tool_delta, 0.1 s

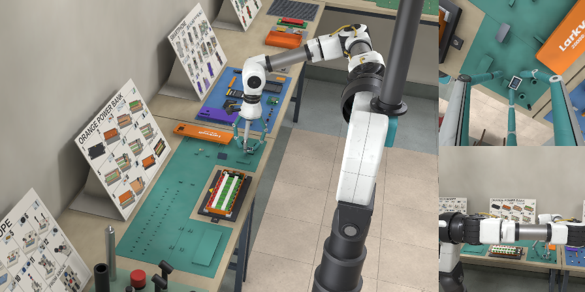R 171 1215 1844, 0 100 0, 20 0 98, 46, tips 0 -29 200, 24 14 200, -26 15 200. Base. Camera 1227, 3 55 84, 100 -6 0

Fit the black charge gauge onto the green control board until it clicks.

R504500496500500500501t500500500i501500500m500500500 B500500500
